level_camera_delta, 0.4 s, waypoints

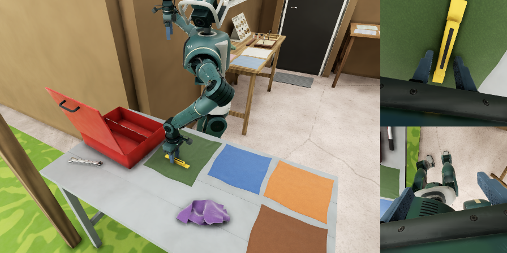R -130 363 1400, 0 100 0, 5 0 100, 110. L -97 807 803, 0 100 0, -52 0 -86, 36. Base. Camera 833, -1 60 80, 100 2 0

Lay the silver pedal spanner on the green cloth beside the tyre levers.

L494453494502502502500 B500500500
